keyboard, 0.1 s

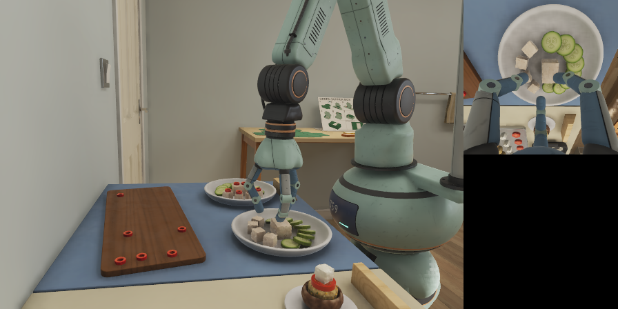R 97 238 624, 0 100 0, 94 0 -34, 47, tips 0 -31 147, 27 16 147, -27 16 147. Base. Camera 309, 1 20 98, 100 -3 0

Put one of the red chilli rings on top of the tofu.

> a5 s2 x1
